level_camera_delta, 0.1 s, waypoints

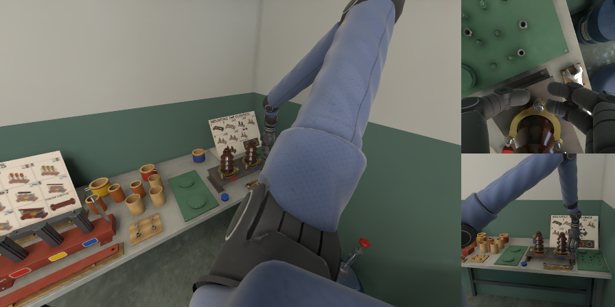R 227 546 830, 0 100 0, 9 0 -100, 23, tips 0 -24 158, 15 22 160, -15 22 160. Base. Head -68 32. Camera 641, 0 53 85, 100 0 0

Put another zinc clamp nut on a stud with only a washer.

R566532526499513500501t500500500i500500500m500500500 B500500500 E501500
